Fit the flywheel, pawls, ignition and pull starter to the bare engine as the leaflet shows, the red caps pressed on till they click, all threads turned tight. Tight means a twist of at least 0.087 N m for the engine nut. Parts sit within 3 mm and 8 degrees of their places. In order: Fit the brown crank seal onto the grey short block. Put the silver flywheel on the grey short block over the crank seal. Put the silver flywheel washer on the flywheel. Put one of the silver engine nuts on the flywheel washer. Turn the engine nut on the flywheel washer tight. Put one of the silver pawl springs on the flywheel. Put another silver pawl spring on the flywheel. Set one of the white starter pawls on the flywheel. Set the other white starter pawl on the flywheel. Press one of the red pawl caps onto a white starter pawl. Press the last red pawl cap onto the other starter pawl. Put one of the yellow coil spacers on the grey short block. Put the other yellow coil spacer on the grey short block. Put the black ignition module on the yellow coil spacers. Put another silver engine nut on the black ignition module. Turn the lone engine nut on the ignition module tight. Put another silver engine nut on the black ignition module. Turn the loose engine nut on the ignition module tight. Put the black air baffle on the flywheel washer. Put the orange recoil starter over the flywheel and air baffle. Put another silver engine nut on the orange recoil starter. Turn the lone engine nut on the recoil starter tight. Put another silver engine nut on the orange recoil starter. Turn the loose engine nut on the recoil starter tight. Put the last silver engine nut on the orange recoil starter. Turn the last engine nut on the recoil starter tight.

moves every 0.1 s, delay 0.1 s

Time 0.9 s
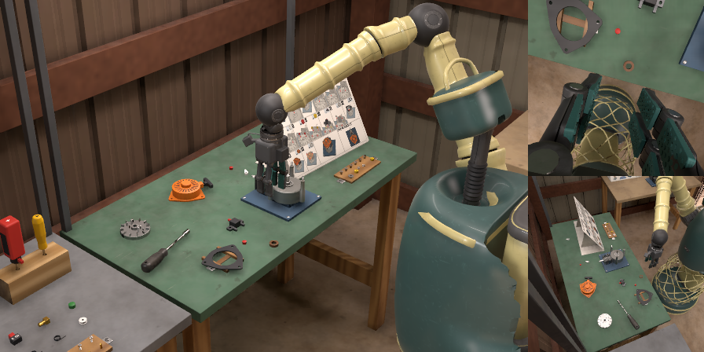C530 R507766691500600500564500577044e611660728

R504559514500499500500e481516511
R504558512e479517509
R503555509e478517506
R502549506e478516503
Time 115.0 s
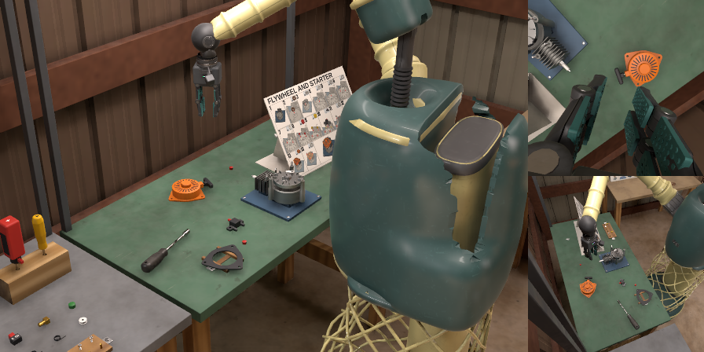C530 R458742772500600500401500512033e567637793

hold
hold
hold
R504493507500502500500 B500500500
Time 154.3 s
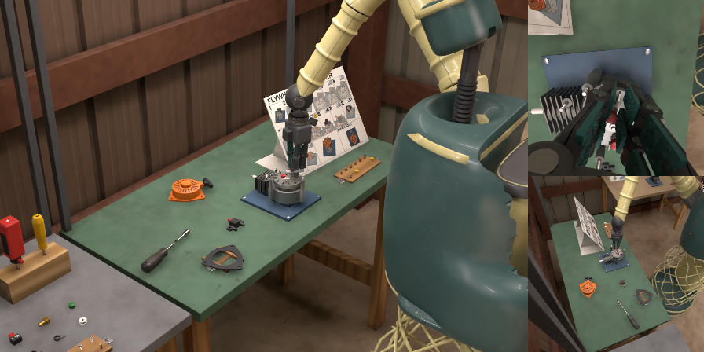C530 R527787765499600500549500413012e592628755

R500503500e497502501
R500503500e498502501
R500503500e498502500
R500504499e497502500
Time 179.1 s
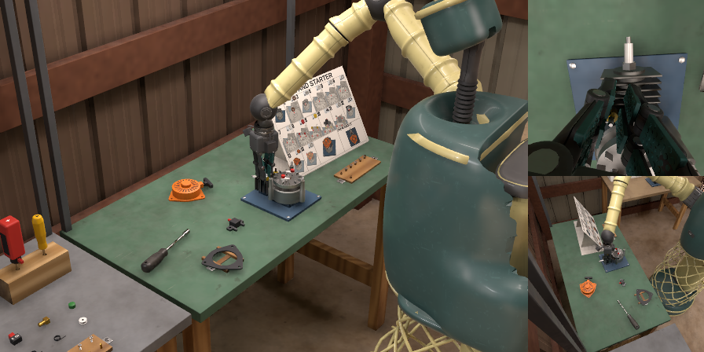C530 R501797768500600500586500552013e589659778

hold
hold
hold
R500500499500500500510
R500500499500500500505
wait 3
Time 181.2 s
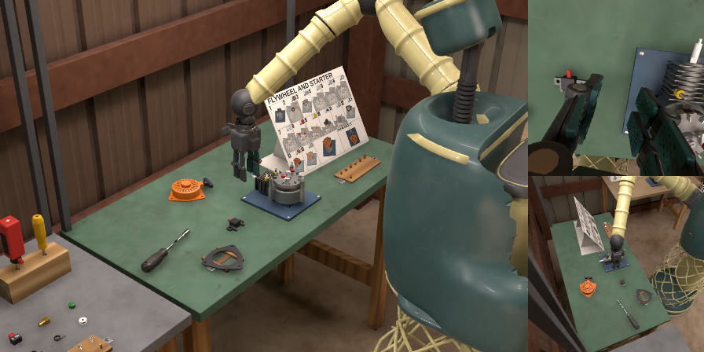C530 R484786740501600500572499569040e573654764

R478533464500491501500e464522484
R485535474500493501500
R492531485499496501500
R497523494
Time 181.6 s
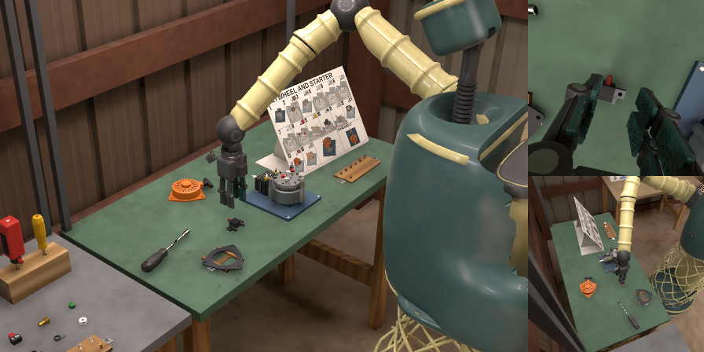C530 R476798727500600501563499578040e561661759

R499515499
hold
R501501500
hold
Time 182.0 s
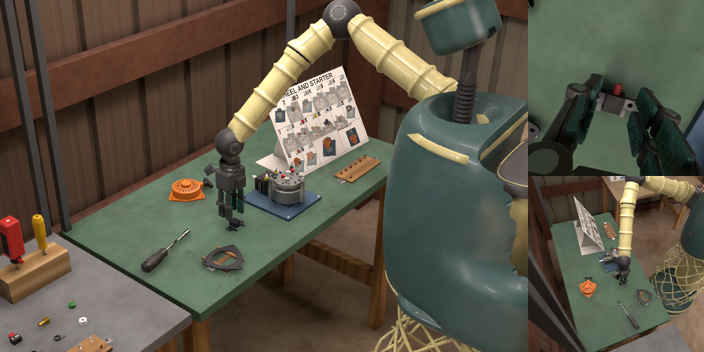C530 R475806725500600500562500578040e557666758

hold
R500505501501499499500
R499511501e496509501
R499513500
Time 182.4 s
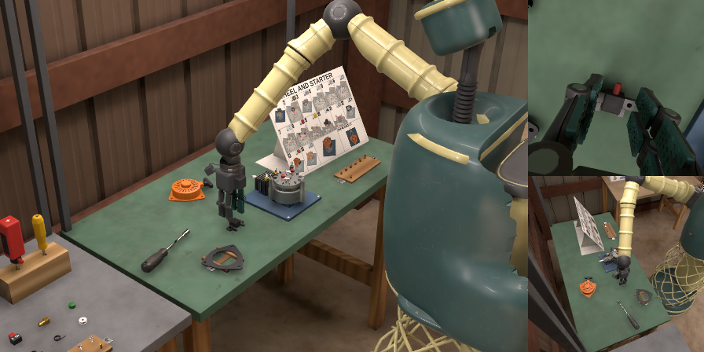C530 R476806725500600500562500579040e557666757

R500512500
R501508499
R501504499
R500501500
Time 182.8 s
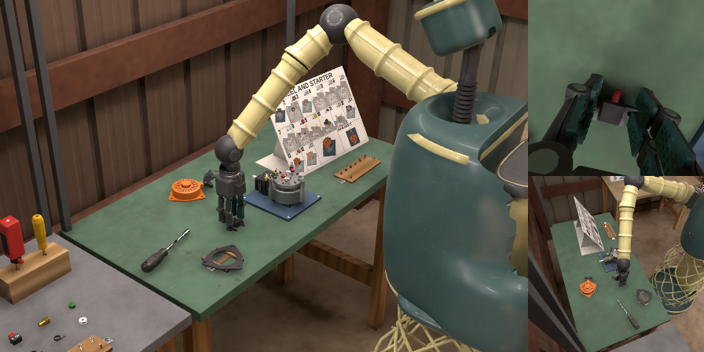C530 R476812725501600501562499579040e555670758

hold
R500500500500500500460
hold
hold
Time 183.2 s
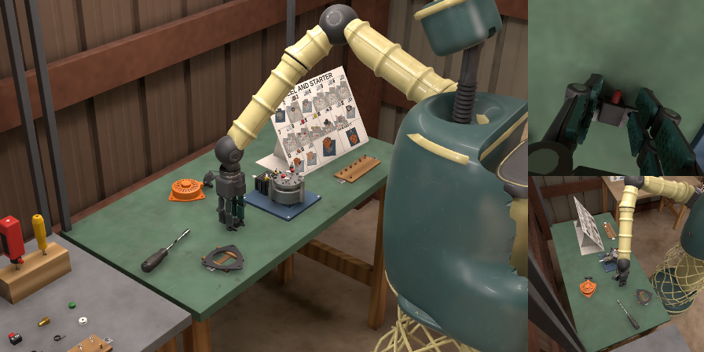C530 R476812726500600501562499579038e555670757

hold
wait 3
R500499500
R500497500
R500493499
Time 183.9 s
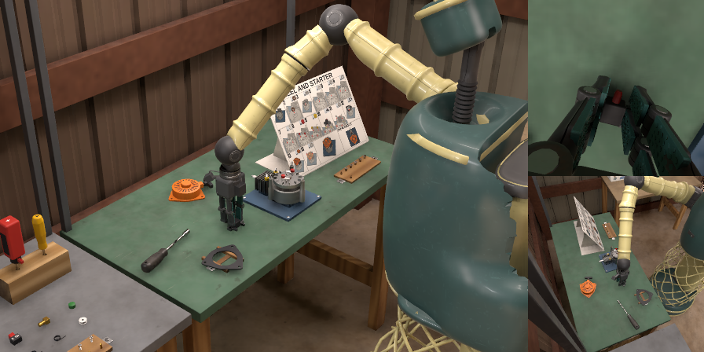C530 R476812726500600501562499579025e555670757

R500488499
R500486500
R500486500
R500491500
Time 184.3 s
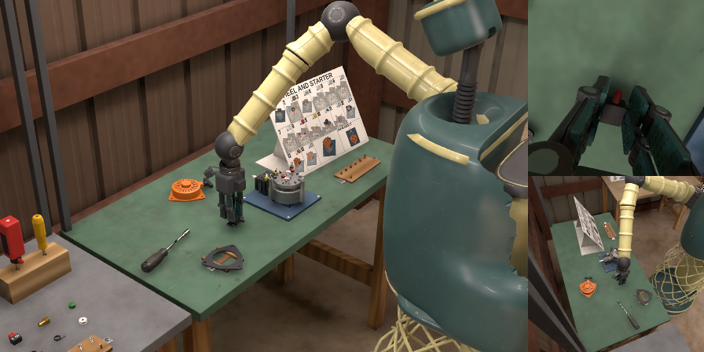C530 R476808725500600501562499579025e557667757

hold
hold
R501488501e507496505
R503475505
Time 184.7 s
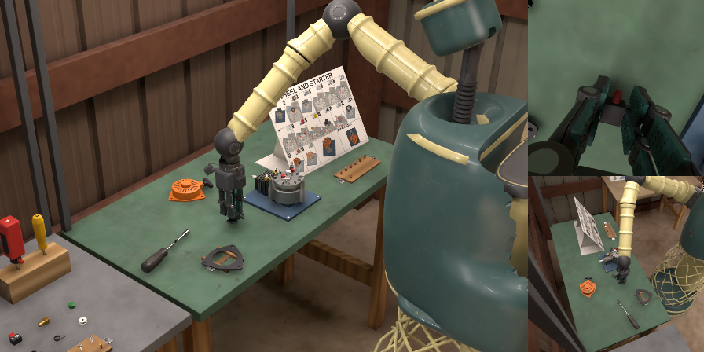C530 R476805726500600501562499579025e557665757

R507463515
R513457526500501500500e533478516
R518459538e541481523
R523466546e543486524
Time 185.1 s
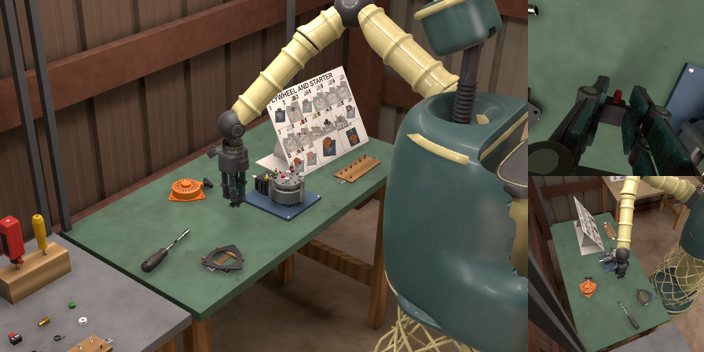C530 R479791732500600501562499578025e568657762

R525474551e544491525
R526481553e542496524
R527488555e540500523
R526495553500501499500e536504521
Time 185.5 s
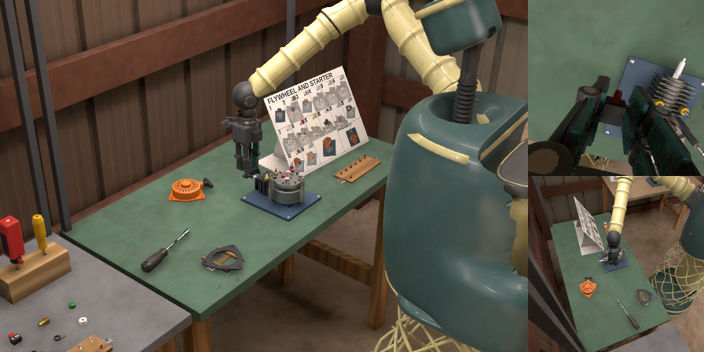C530 R489779754500600501562500578025e587653773

R522505545e526508518
R516513533
R508518518
R502518505
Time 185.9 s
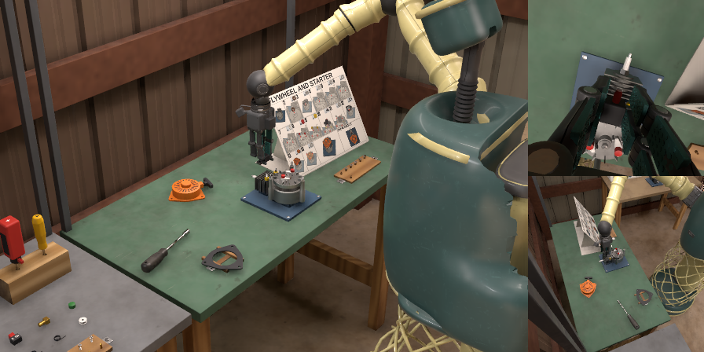C530 R499780774500600500563500578025e599656781

R500511499
hold
hold
hold
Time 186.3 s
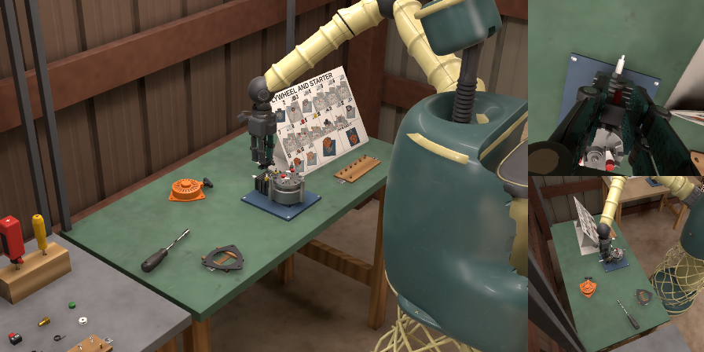C530 R499785775501600501563499578025e597658782

hold
hold
R499499499
hold
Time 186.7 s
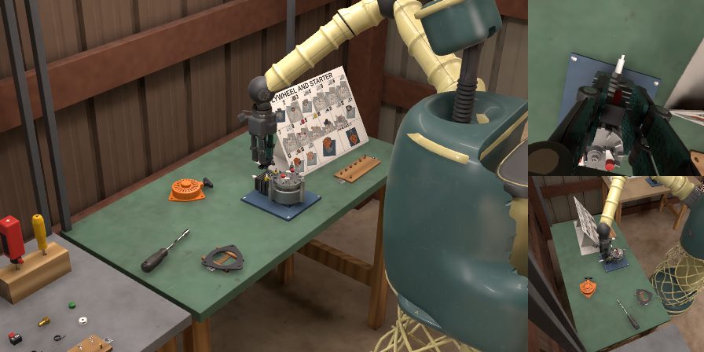C530 R500785775501600501563499578025e598658782

hold
hold
R509501492499500501500
R517502486e513497503
R513501490e510499503
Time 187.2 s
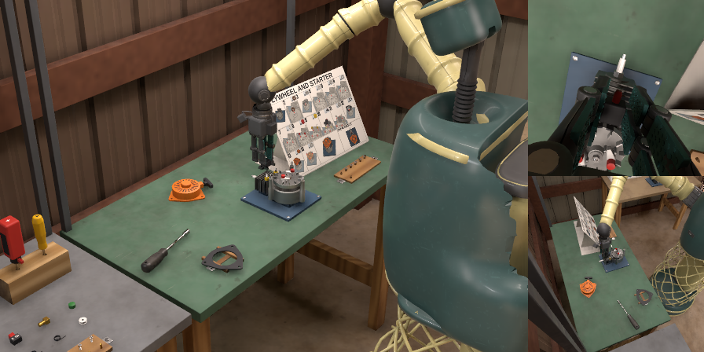C530 R501786774500600500563500578025e598658782

R504501497e502501501
Re499501500
hold
hold
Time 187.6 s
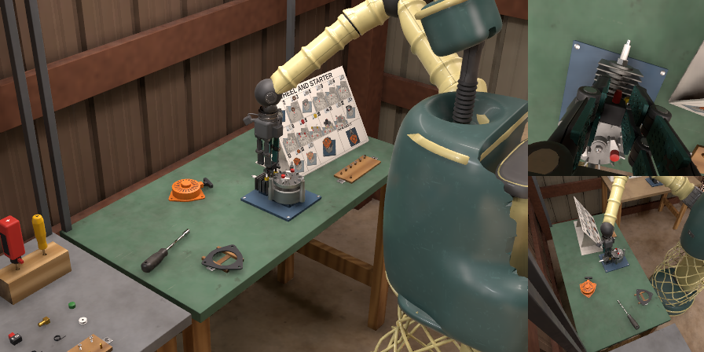C530 R504786772500600500563500578025e601658783

R501499499
hold
hold
hold
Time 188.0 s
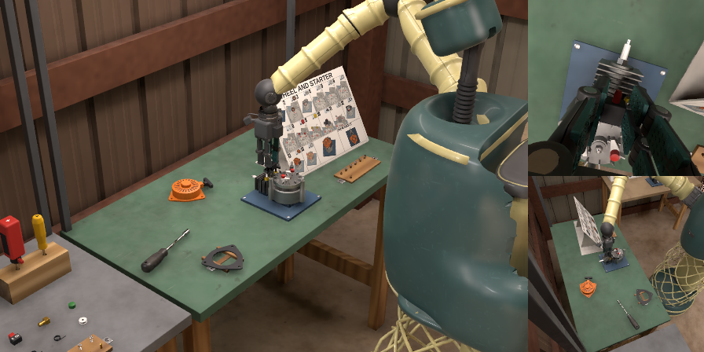C530 R504786772500600500563500578025e601658783

R500500499
R499501499
R499502499
R500502500
R500502500
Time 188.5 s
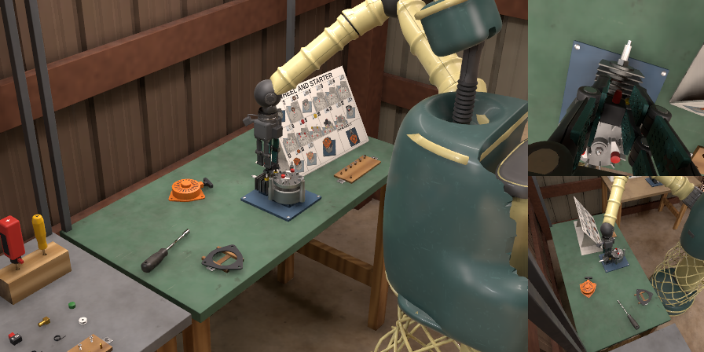C530 R504787772500600500563500578025e600658782

R500502500
R500503499
R500504499
R500504499
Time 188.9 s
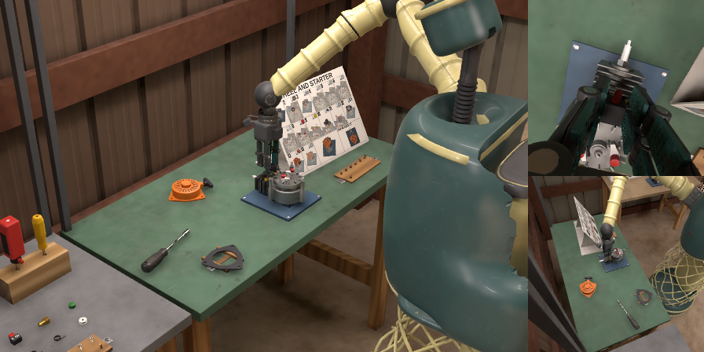C530 R504788772500600500563500578025e600658783

R500504500
R500504500
R500503500
R500503499
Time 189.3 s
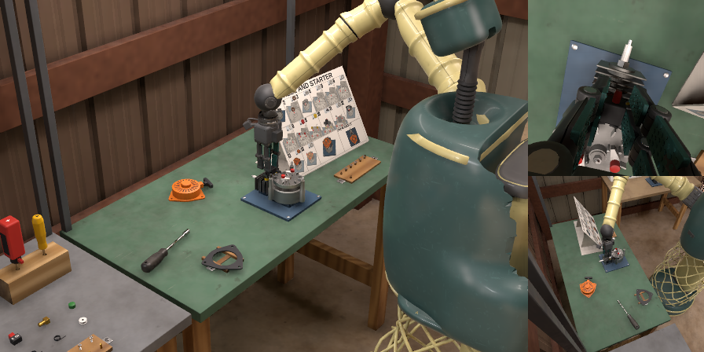C530 R504790772500600500563500578025e599659783

R500502499
hold
R500500500
hold
hold
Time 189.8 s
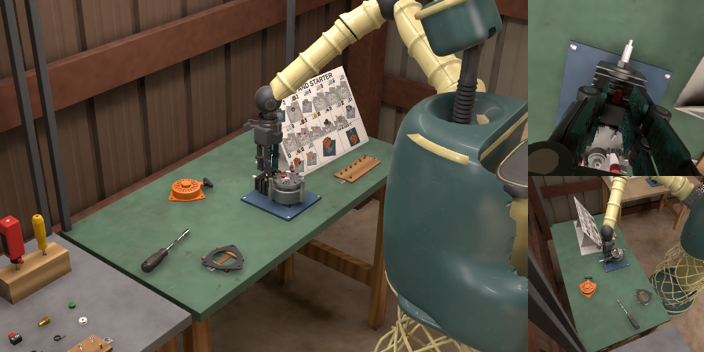C530 R504792772500600500563500578025e598660783

R500499499500500500510
R500500499500500500507
hold
hold
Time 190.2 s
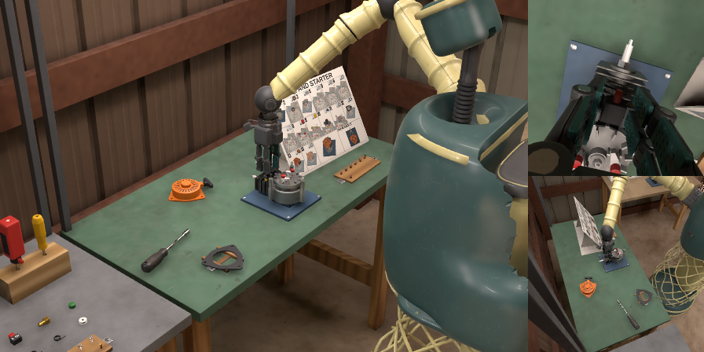C530 R504792772500600500563500578033e598660783

hold
hold
R500494500
R500484500
R506474503e517489501
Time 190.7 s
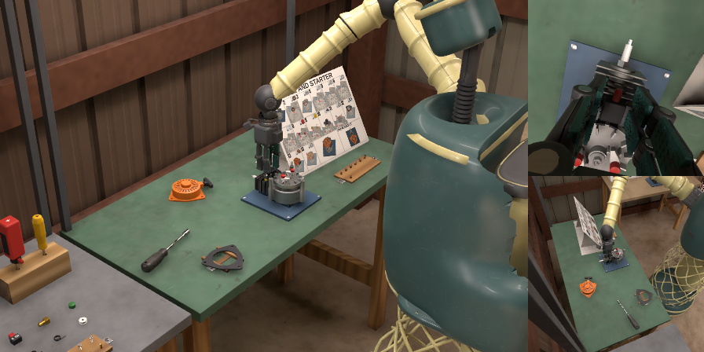C530 R504790772500600500563500578033e598659782

R517469510e529488505
R530474519500500500485e540489507
R542485526e547494510
R548496530499499499500e551501513
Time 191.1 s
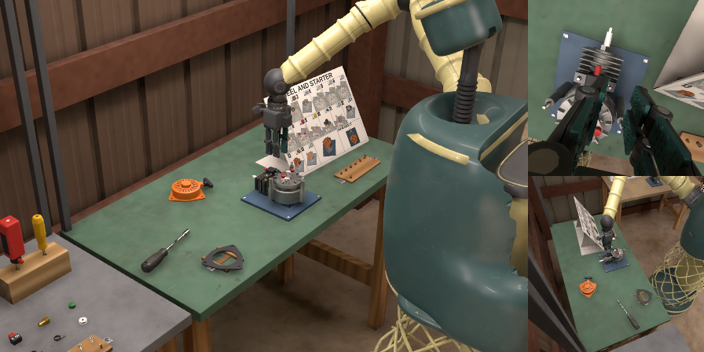C530 R514779778499600500563500578020e611654784

R550504532e549506513
R550510531e548509511
R549513530e546511510
R548516530e544513509
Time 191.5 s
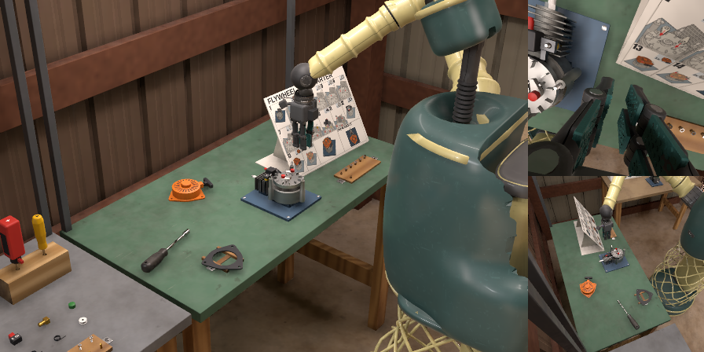C530 R535781792500600499562501578018e633656790

R548520529e542515508
R546524528e538517507
R544528528e535519506
R538531524e526520506
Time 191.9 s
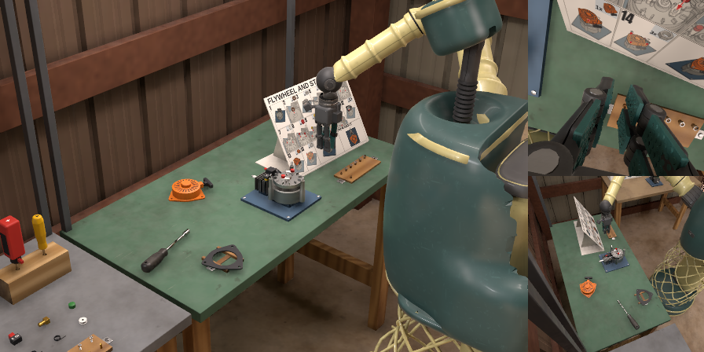C530 R556790805500600499562501578018e653663794

R529533517e515519506
R517530510e503514505
R507524504e496510504
R501514501
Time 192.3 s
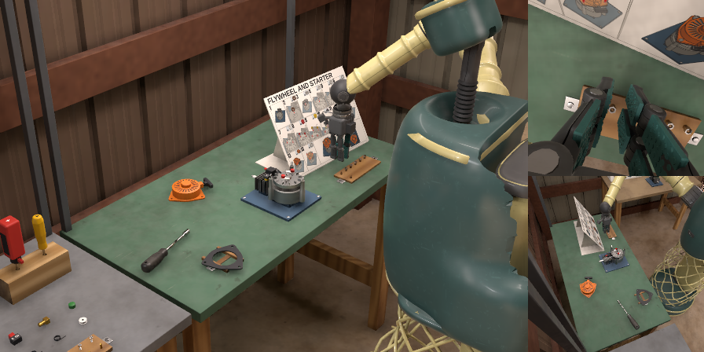C530 R567804812500600499562501578018e660671796

hold
R499500499
hold
hold
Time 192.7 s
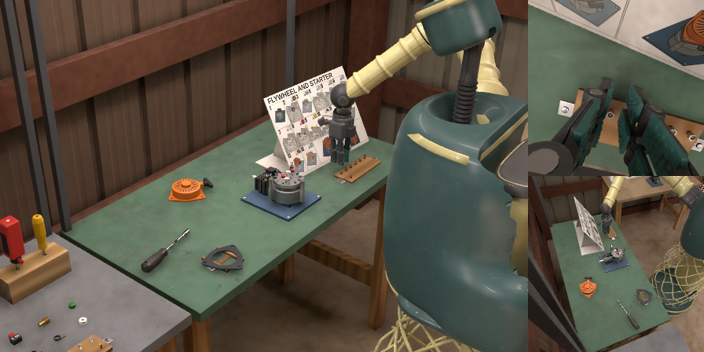C530 R567807812500600499562500578018e659673797

R503504497
R506508496
R504510497501500501500
R501510499
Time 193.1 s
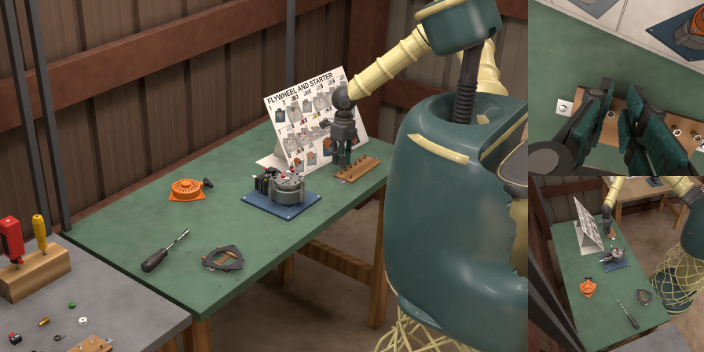C530 R569809812500600500562500578018e659673797

R500508499
R499504499
hold
hold
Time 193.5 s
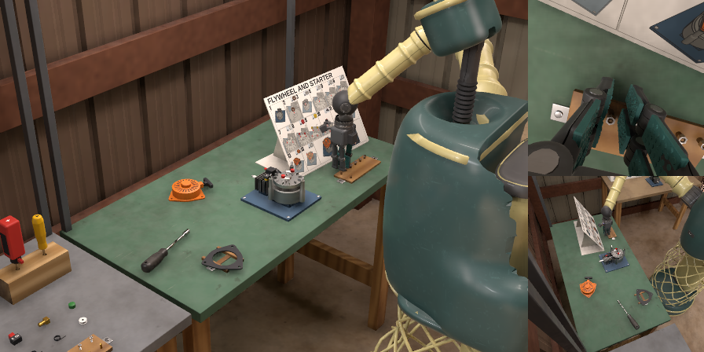C530 R569812812500600500562500578018e657674798

R500499499500500500483
hold
hold
hold
hold
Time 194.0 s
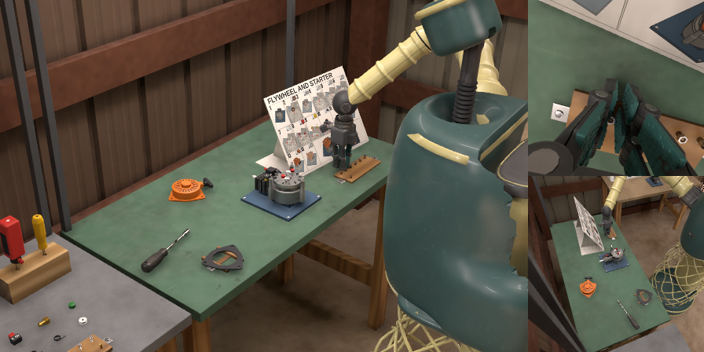C530 R569812811500600500562500578009e657674797

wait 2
R500498500
R500497500
R500495499
R500492499e504499499
R499489499e506498499
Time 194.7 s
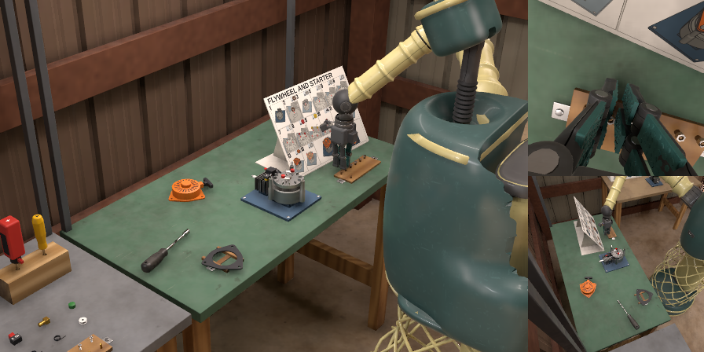C530 R569811812500600500562500578009e658673797

R500489499e505496498
Re502498499
R499498499
hold
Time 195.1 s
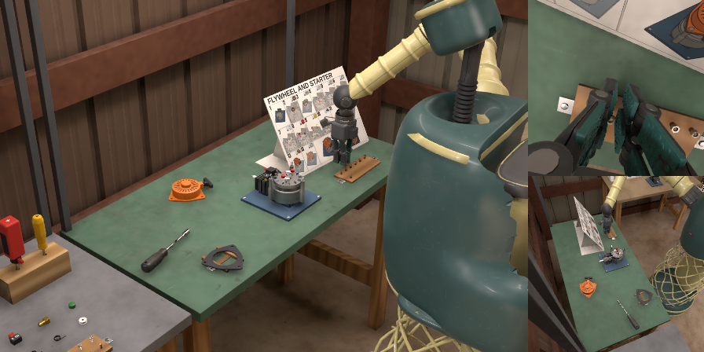C530 R569807811500600500562500578009e660672797

hold
R497489498500502500500
R493478496500506500500
R482469490500512499500e491482494
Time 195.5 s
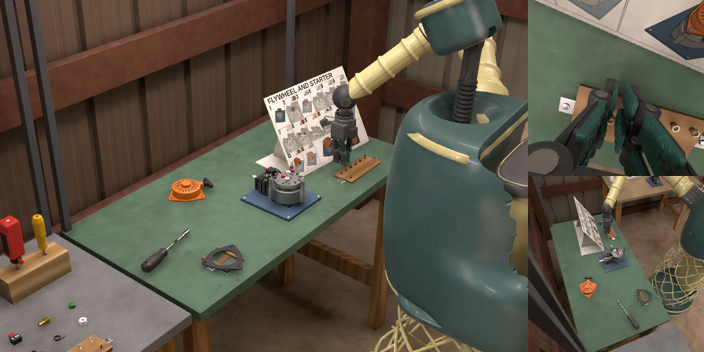C530 R568806811500600500563500577009e660671796

R470464484500518499500e480477492
R461464479500524499500e468472490
R457467476500528500500e462472489
R454472475500530500500e456472487
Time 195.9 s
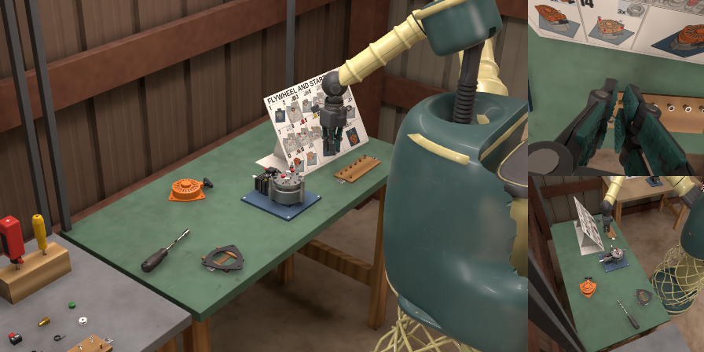C530 R556791805500600500581500558009e652661793

R452476475500531500500e452475485
R450480474500531500500e449477483
R450485472500530500500e449480482
R449492472500529501500e445485481
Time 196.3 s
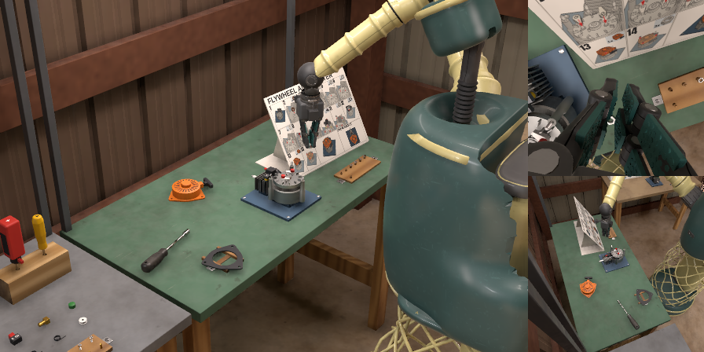C530 R536780793501600500599499515009e631650786

R451501473500525501500e446492481
R462514480500519501500e453501486
R476526487500513501500e463509493
R490526495500507501500e477511499
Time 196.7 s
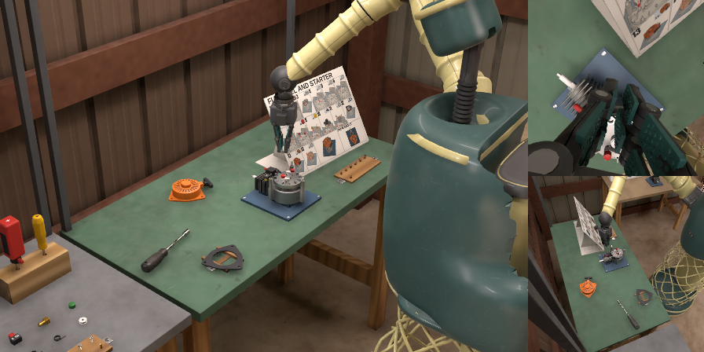C530 R515781782501600500597499478009e607646778

R498520499e489510502
R501510500
R501503500500500500500
hold
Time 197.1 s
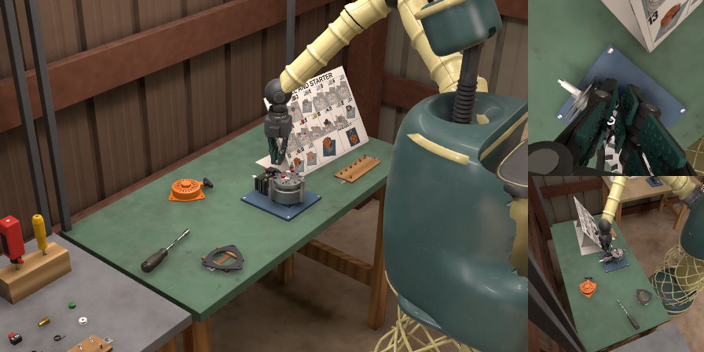C530 R512790780500600500596500471009e600650777

hold
hold
R501500500
R501500500
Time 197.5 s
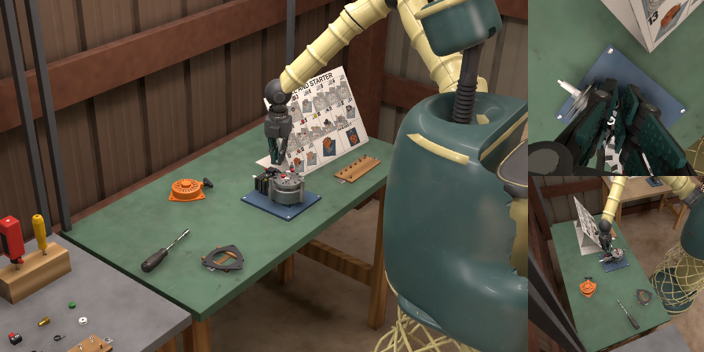C530 R512790780500600500596500471009e600650777

R501500500
R501500500
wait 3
R500500499
R499501497
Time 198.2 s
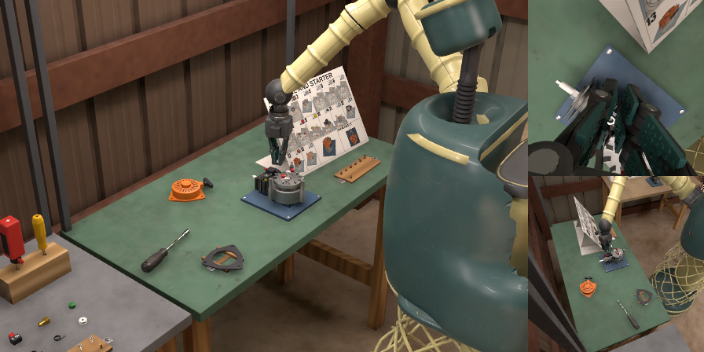C530 R513790781500600500596500471009e600650778

R498502495
R498502496500500501500
R498503498
R500503500
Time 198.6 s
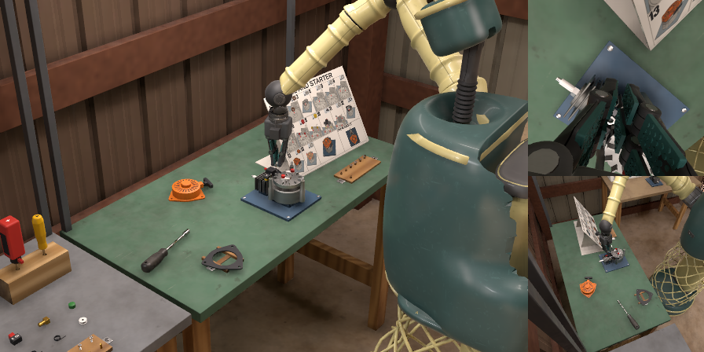C530 R512791779500600500596500471009e599650777

R500503500
R500503499
R500503499
R500503499
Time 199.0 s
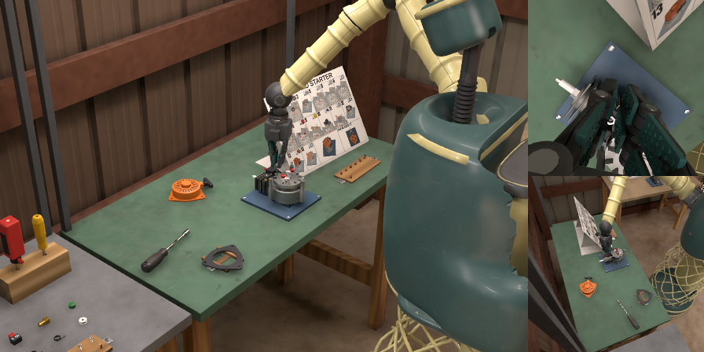C530 R512792779499600500596500471009e599650777

R500503500
R500503500
R500500500
hold
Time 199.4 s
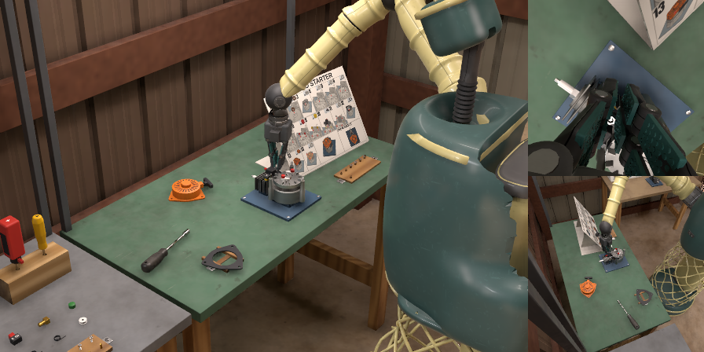C530 R512793779499600500596501471009e598651777

hold
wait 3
R502500499500509500500
R504500499500517500500
R504500498500519499500
